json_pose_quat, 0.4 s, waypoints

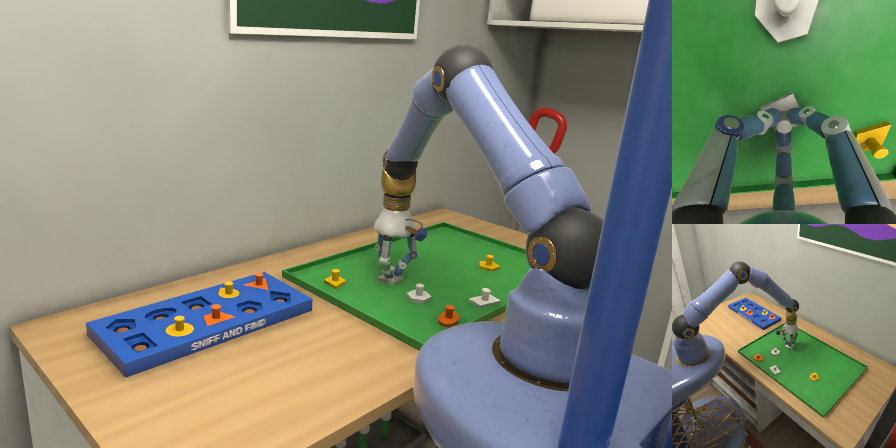R 542 -207 32, 0 -1 -100, 65 76 0, 10, tips 0 -12 146, 11 6 146, -12 7 146. Base. Camera -253 738 553, 68 -66 -32, -68 -73 5
{"arm": {"position": [0.542, -0.207, 0.032], "rotation": [0.002, 0.345, 0.939, -0.003], "gripper": 0.010, "thumb": [0.000, -0.012, 0.146], "index": [0.011, 0.006, 0.146], "middle": [-0.012, 0.007, 0.146]}, "base": [0.000, 0.000, 0.000]}

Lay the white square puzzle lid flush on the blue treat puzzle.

{"arm": {"position": [0.542, -0.207, 0.035], "gripper": 0.000, "thumb": [0.000, -0.004, 0.142], "index": [0.001, 0.000, 0.141], "middle": [-0.002, 0.001, 0.140]}}
